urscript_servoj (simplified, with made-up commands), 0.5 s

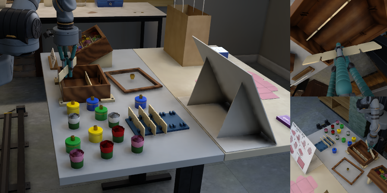R joints 32 -95 41 110 -8 33 48, 357 241 863, 0 1 -100, 10 -100 -1, 8. Torso joints 773. Base. Camera 231 -1197 1435, 28 86 -42, 96 -29 5
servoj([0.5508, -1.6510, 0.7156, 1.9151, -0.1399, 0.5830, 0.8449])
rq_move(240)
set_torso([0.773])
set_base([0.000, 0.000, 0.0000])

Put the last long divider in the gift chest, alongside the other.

servoj([0.5525, -1.6536, 0.7185, 1.9176, -0.1407, 0.5759, 0.8507])
rq_move(210)
